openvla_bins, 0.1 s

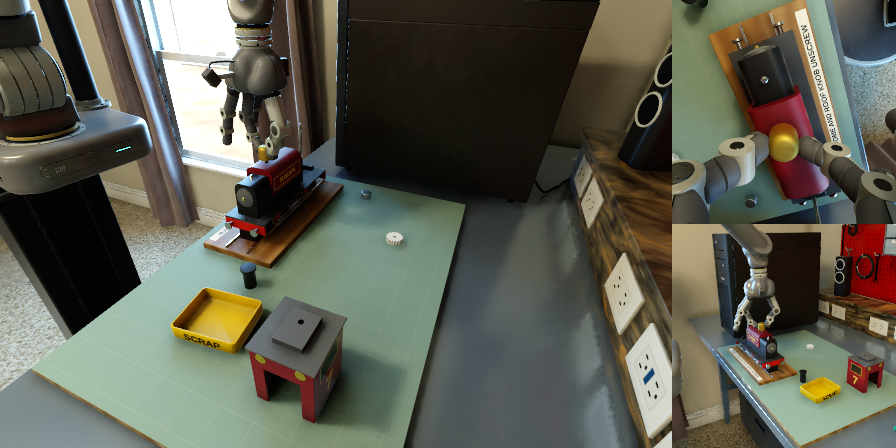R -140 -156 696, -1 83 55, -70 -40 59, 21, tips 0 -24 175, 30 94 177, 0 21 177, -30 94 176. Base. Camera 456, 2 -83 -55

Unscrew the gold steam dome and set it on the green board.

127 125 122 128 132 130 11 128 128 128 128 128 128 128 128 128 128 128 128 128 128 128
